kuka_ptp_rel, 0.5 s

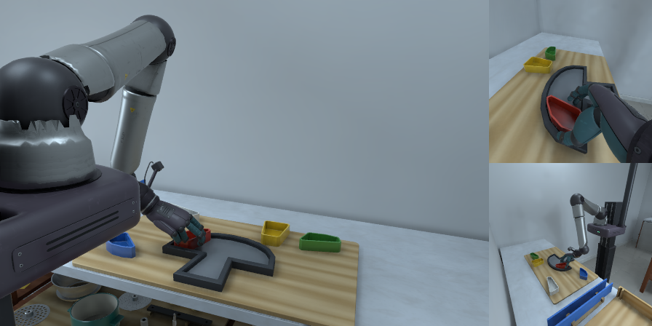R joints -13 72 18 104 82 -64 34, 491 55 54, 50 -5 -87, -4 -100 3, 68, tips 15 5 124, 24 88 126, 6 88 125, -10 40 62, -22 39 56. Torso joints 855. Base. Camera -260 -448 501, 88 40 -25, 42 -91 3

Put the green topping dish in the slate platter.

PTP_REL {A1 0.44, A2 -2.66, A3 0.59, A4 1.86, A5 0.93, A6 -0.22, A7 -0.92}
GRIP(67.5)
SET_ring({ring_x 0.1, ring_y -0.2, ring_z 2.6})
SET_little({little_x 0.3, little_y -0.3, little_z 2.6})
